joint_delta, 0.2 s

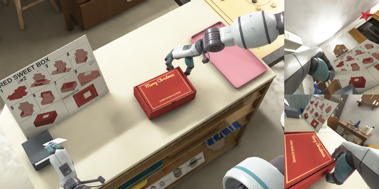R joints 110 41 -113 96 76 -27 33, 754 -70 49, -11 18 -98, 83 55 1, 50, tips 22 23 153, 30 93 154, 6 93 154. L joints 24 92 -42 108 -68 -51 154, 667 595 177, 86 6 -50, -50 -4 -86, 0, tips 21 -50 153, 25 -65 155, 8 -56 78. Torso joints 488. Base. Camera -32 662 1627, 42 -29 -86, -55 -84 1

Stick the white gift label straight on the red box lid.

R500500500500500500500501t500501500i500500500m500500500 L504484507534508505457500t505489496i501510496m500500500 B500500500
